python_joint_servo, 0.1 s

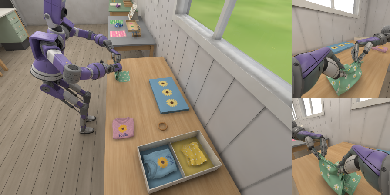R joints 102 58 -102 110 79 -10 35, 495 -69 117, -7 61 -79, 89 39 22, 0, tips 12 43 125, 21 49 125, 3 54 126, -12 47 122. L joints 71 52 -62 112 70 -32 33, 488 38 126, -8 -60 -80, -88 41 -22, 0, tips 16 -37 126, 21 -51 126, 8 -48 126, -13 -47 121. Torso joints 432. Base. Camera 559 -1203 841, 14 70 -70, 99 -16 4
right.servo_j([1.781, 1.017, -1.783, 1.919, 1.387, -0.181, 0.615])
right.gripper.move(0.000)
right.move_thumb(0.012, 0.043, 0.125)
right.move_index(0.021, 0.049, 0.125)
right.move_middle(0.003, 0.054, 0.126)
right.move_ring(-0.012, 0.047, 0.122)
left.servo_j([1.247, 0.909, -1.081, 1.957, 1.223, -0.556, 0.571])
left.gripper.move(0.000)
left.move_thumb(0.016, -0.037, 0.126)
left.move_index(0.021, -0.051, 0.126)
left.move_middle(0.008, -0.048, 0.126)
left.move_ring(-0.013, -0.047, 0.121)
torso.move(0.432)
base.move(0.000, 0.000, 0.000)

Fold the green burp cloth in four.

right.servo_j([1.799, 0.977, -1.733, 1.905, 1.279, -0.346, 0.767])
right.move_thumb(0.019, 0.077, 0.108)
right.move_index(0.019, 0.031, 0.116)
right.move_middle(0.005, 0.042, 0.121)
left.servo_j([1.316, 0.863, -1.087, 1.929, 1.186, -0.707, 0.653])
left.move_thumb(0.019, -0.072, 0.108)
left.move_index(0.019, -0.031, 0.116)
left.move_middle(0.005, -0.037, 0.120)
